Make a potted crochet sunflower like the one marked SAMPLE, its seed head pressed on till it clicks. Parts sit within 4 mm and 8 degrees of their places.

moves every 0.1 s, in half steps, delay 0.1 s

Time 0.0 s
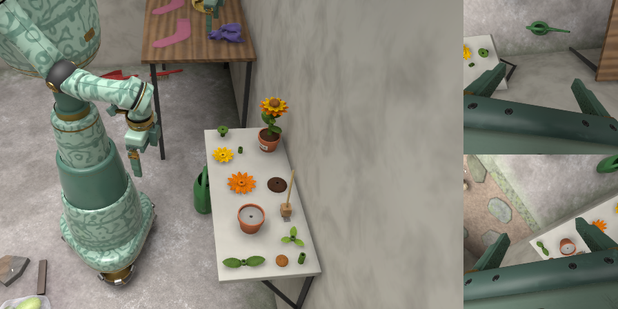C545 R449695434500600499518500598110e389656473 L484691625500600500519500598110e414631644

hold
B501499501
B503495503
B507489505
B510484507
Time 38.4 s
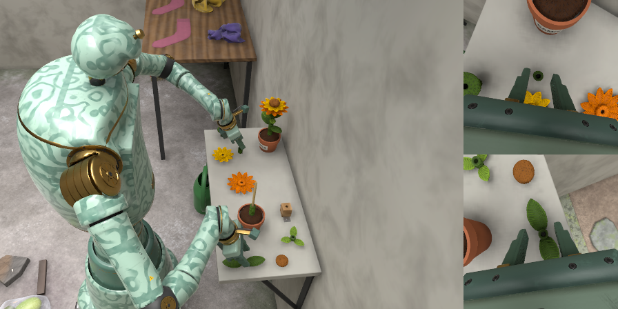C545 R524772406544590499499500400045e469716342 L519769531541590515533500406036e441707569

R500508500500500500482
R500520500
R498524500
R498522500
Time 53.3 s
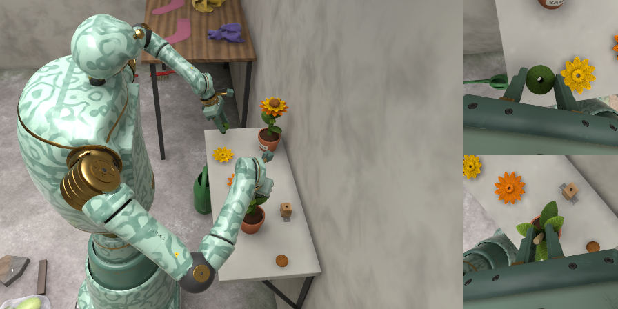C545 R528738444516590541594500465017e488710360 L502761545542590490478500402045e420685584

R500502500500500500509 L516450410500512500500
R498498496 L514454410500512502500
R492484484 L514456410500512502500
R489468470 L514456408500512500500
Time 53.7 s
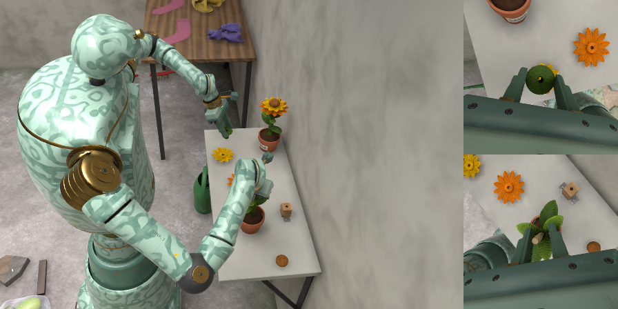C545 R528737442515590541594500465026e488709358 L506750525541590487469500405045e429693580

R489464460500504500500 L514456406500512500500
R493474454500508502500 L516456406500514502500
R507502440498514502500 L516458406500514502500
R522530431496522502500 L514458406500514500500
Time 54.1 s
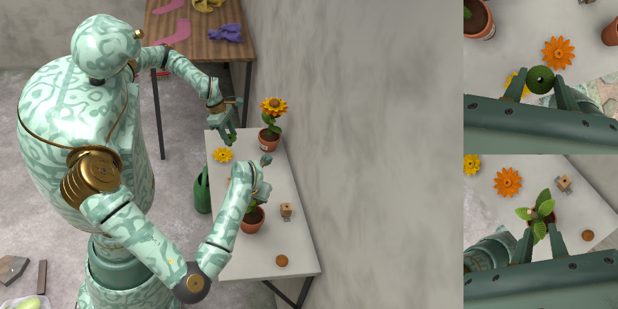C545 R527733432518590539591500459026e485705349 L509741505539591483460500409045e445700572

R532548431498528502500 L514458406498514500500
R538558437498532502532 L514458408498514500500e578510440
R539562445498534500500 L514458408498514500500e578504436
R541564453498534498500 L514460408498514500500e576494434
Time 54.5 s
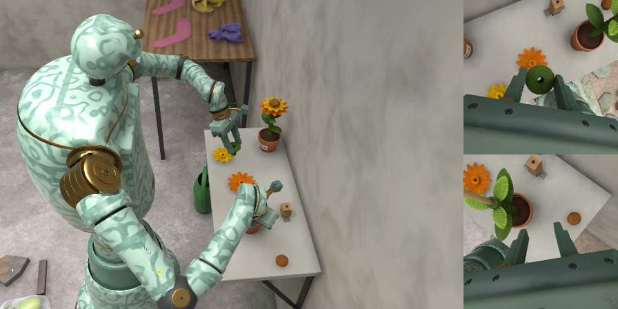C545 R535745418525591533579500439058e478708343 L512731484537590479450500413045e462702559

R545566459500534498500 L514458406500514500500e574486430
R547568465500534498500 L514458406500512498500e568480426
R553576473502534498500 L514456406498512498500e562476424
R556576483502532496500 L516456408498512500500e556474423
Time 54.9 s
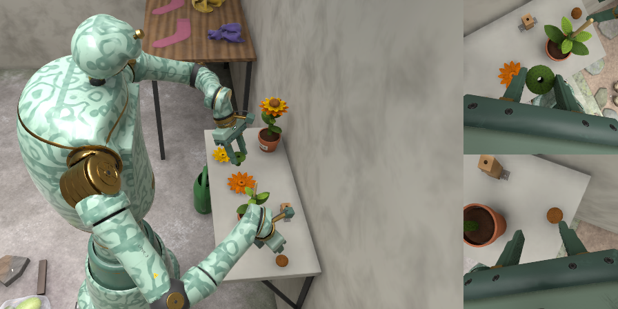C545 R546761410533591526561501421058e475714346 L516722463535590475442500419045e478698542

R548564497500526496500 L516458410498510500500e548472421
R536546507500518496500 L514458412498510498500e540472423
R520522508 L510464430498508498500e530476437
L505474452498504498500
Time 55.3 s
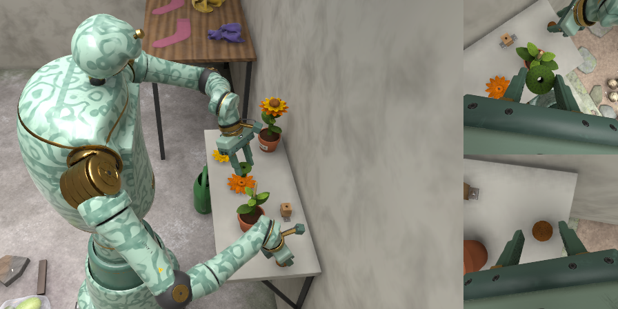C545 R554772409538590521549500413058e477718353 L519714445533590473436500423045e487692526

R500498502 L503484474
hold
hold
hold
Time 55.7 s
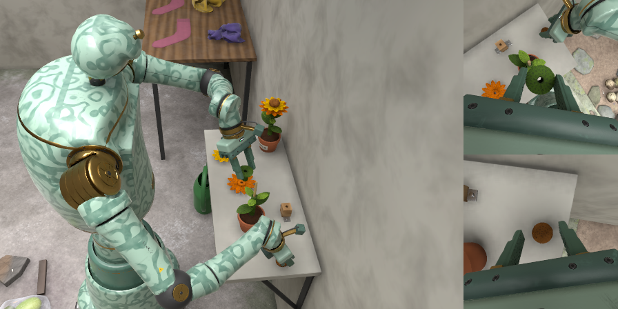C545 R554772409538590521549500413058e477718353 L519712442534590472435500424045e488690523

hold
hold
hold
L500500502
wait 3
L516500500
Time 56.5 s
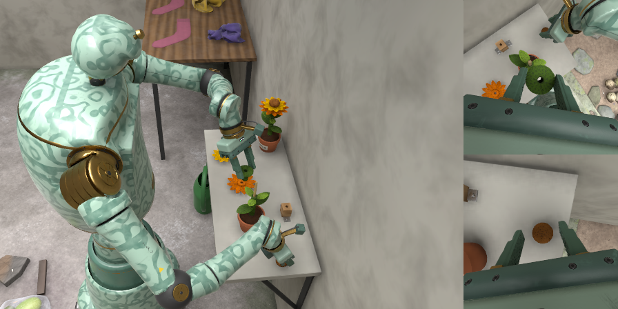C545 R554772410538590521549500413058e477718353 L519712442534590472435500424045e488691523

L534502501
L542502499
L538502499
L522506501
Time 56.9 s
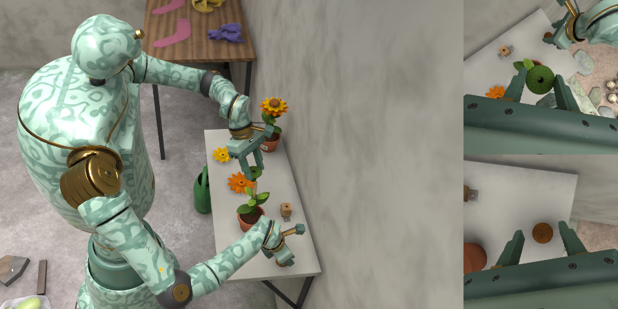C545 R554772410538590521549500413058e477718353 L528713442533590472435500424045e489691521

L506508500
L498510500
L498514500
L500524500
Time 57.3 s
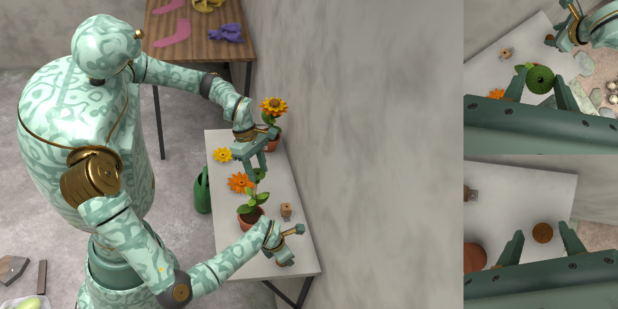C545 R554772410538590521549500413058e477718353 L529715442534590472435500424045e488693521

L500536502
L498548502e484538500
L498554500e480542498
L498548500
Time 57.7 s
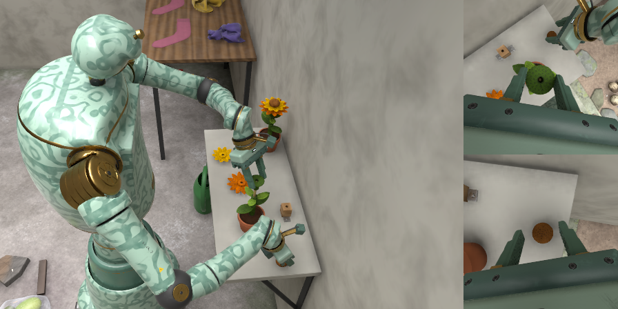C545 R554772410538590521549500413058e477718353 L529726442533590472435500424045e485700521

L498536500
L498522500
L498508500500500500511
hold
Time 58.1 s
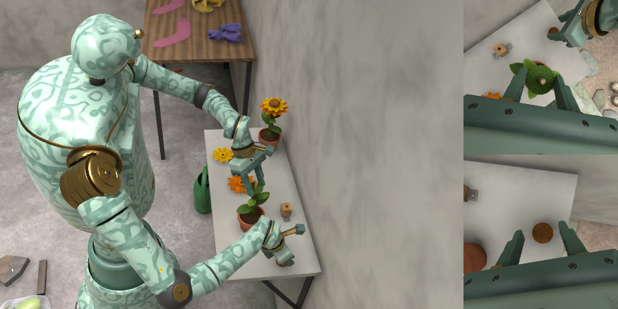C545 R554772410538590521549500413058e477718353 L529731442533590472435500424056e483703521

L500500500
hold
L498496500
L498484500
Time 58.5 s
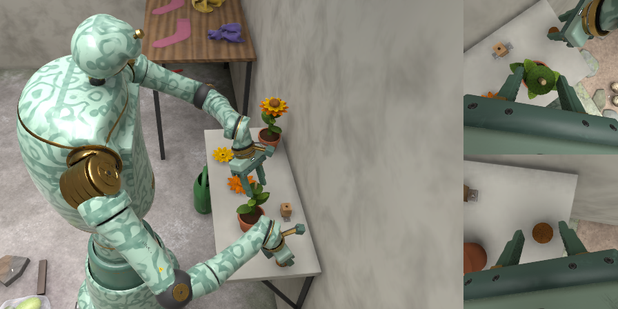C545 R554772410538590521549500413058e477718353 L529731442533590472435500424056e483703521

L496474502
L482476506
L468488515
L459510537
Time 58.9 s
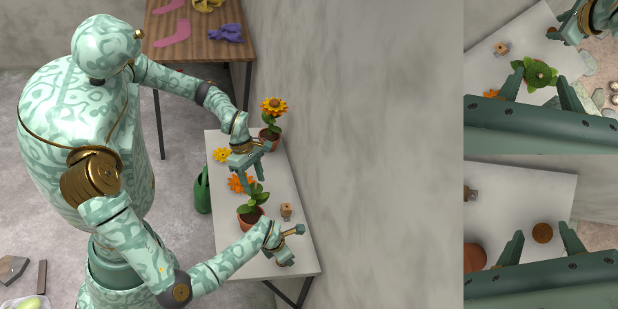C545 R554772409538590521549500413058e477718353 L525727443534590471435500424056e483701524

L455532557
L460548567e454538565
L468558571500500500490e444542565
L474564569e438538562
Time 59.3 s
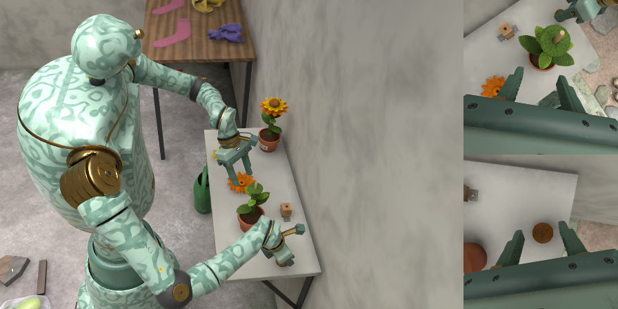C545 R554772410538590521549500413058e477718353 L517736457534590471435500424045e474709538

L480566570e437530558
L486568570e437524554
L492570568e441518549
L498572566e443514541
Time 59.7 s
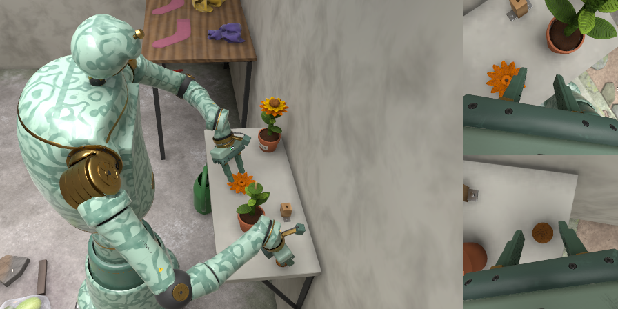C545 R554772410538590521549500413058e477718353 L514752472534590471435500424046e460714550

L504574564502500500500e449512533
L517574558
L527570551
L531554535
